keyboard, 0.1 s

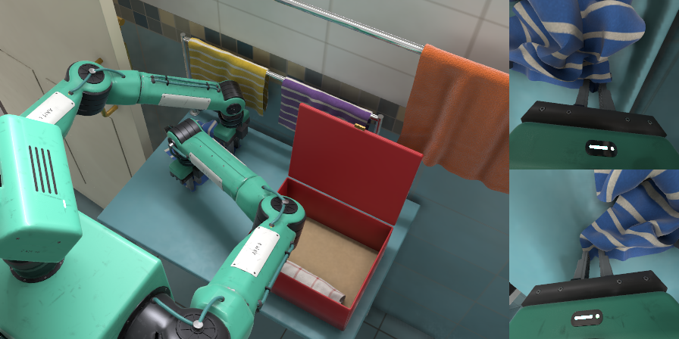R -188 1315 877, -1 100 0, 67 0 74, 18. L -82 1315 1001, 0 100 0, 55 0 84, 18. Base. Camera 1328, -1 82 57, 100 1 0

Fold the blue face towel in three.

R> x5 L> a1 f1 s1 x5
